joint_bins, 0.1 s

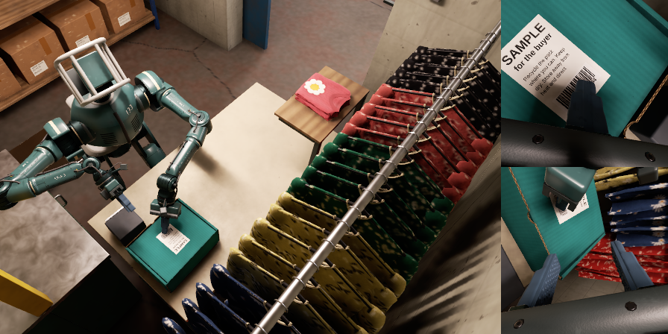R joints 119 58 -102 137 55 -72 -9, 466 -172 242, 82 10 -56, 56 6 83, 60. L joints 96 8 -95 75 86 -53 18, 571 -111 126, 36 -46 -81, -79 -61 -1, 0. Torso joints 302. Base. Camera 1201 -269 1501, -39 38 -84, 67 75 3

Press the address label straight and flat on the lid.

128 128 128 128 128 128 128 140 128 129 128 129 128 128 129 0 128 128 128 128
